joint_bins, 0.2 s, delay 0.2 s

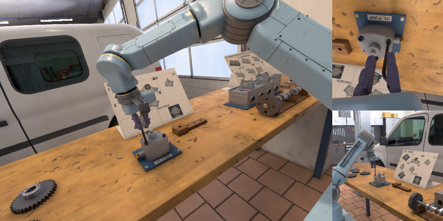R joints -8 45 51 77 -69 96 18, 542 310 154, 3 -14 -99, -25 96 -14, 21. Torso joints 480. Base. Camera 109 434 351, 83 -43 -35, -50 -85 -16

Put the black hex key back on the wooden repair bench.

110 131 112 126 107 141 174 74 128 128 128 128
